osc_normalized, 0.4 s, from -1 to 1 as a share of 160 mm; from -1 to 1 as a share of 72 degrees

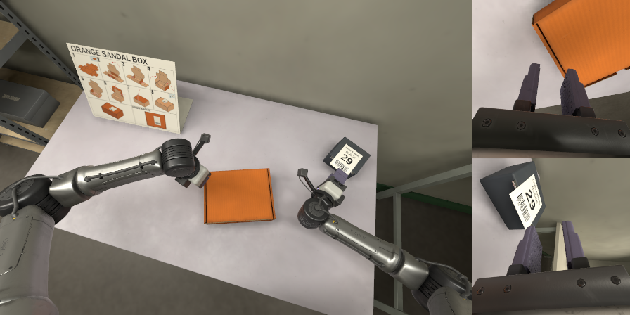R 400 -341 149, 71 -67 -21, 15 -16 98, 30. L 390 119 180, 0 -11 -99, -57 -81 9, 30. Base. Head 0 69. Camera 216 0 802, 36 0 -93, 0 -100 0

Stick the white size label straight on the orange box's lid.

[0.073, -0.081, -0.394, -0.096, -0.083, -0.007, 0.36, 0.021, 0.021, 0.040, 0.077, 0.010, 0.138, 0.36, 0.000, 0.000, 0.000, 0.000, 0.000]
